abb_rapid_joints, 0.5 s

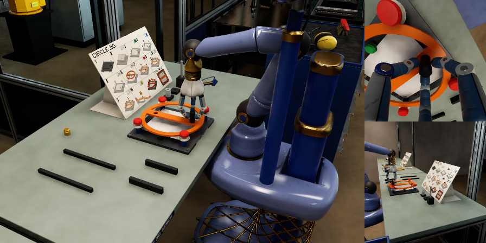R joints 19 -28 33 130 16 74 -102, 257 111 91, -1 0 -100, -33 94 0, 24, tips 0 -20 147, 18 10 146, -16 9 147. Torso joints 376. Base. Camera -186 1125 747, 37 -77 -53, -90 -43 0
MoveAbsJ [18.7,-28.0,33.5,130.5,15.7,74.4,-102.2], vmax, fine, tool0;
g_MoveTo 24.0;
Set_thumb [0.0,-20.4,146.6];
Set_index [18.2,10.3,146.2];
Set_middle [-16.3,9.2,146.8];
Set_torso [376.3];
Set_base [0.0,0.0,0.0];

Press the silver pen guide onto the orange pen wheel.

MoveAbsJ [21.4,-22.8,27.5,123.0,10.6,78.0,-107.4], vmax, fine, tool0;
g_MoveTo 35.9;
Set_thumb [0.0,-25.4,146.6];
Set_index [22.0,12.2,146.1];
Set_middle [-21.9,12.8,146.8];
Set_base [0.0,-0.1,0.0];
